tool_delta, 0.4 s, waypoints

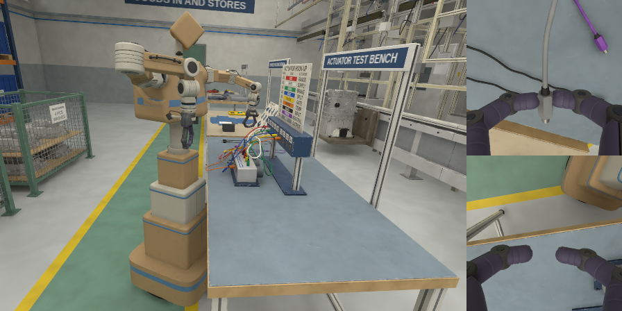R -168 309 998, -1 100 0, 10 0 99, 22, tips 0 -20 130, 0 19 131. L 143 410 1918, -6 99 12, -85 1 -53, 9, tips 0 14 130, 0 -12 128. Base. Camera 550, 2 32 95, 100 -5 0

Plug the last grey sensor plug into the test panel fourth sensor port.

R500500500500500500499t500500500i500500500 L504505478499499500491t500493495i500507498 B500500500
